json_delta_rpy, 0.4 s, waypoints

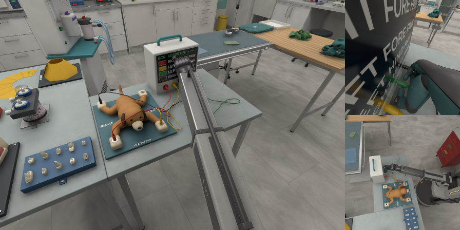R 919 84 881, 33 39 -86, 46 -86 -21, 6, tips 17 29 104, 18 67 105, 7 35 79, -8 30 71, -17 31 63. Base. Camera 38 169 1438, 74 -2 -67, -3 -100 0

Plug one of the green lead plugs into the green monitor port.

{"arm": {"position": {"x": -17.3, "y": -9.8, "z": -3.0}, "rotation": {"roll": 0.3, "pitch": -0.7, "yaw": 1.7}, "grip": 0.06, "thumb": {"thumb_x": 0.2, "thumb_y": 1.1, "thumb_z": -0.5}, "index": {"index_x": 0.0, "index_y": -2.0, "index_z": -0.2}, "middle": {"middle_x": -0.1, "middle_y": 1.8, "middle_z": 5.5}, "ring": {"ring_x": -1.0, "ring_y": 1.7, "ring_z": 5.5}, "little": {"little_x": -0.3, "little_y": 0.4, "little_z": 5.8}}, "base": {"forward": 0.2, "left": 0.0, "turn_left": 0.0}}
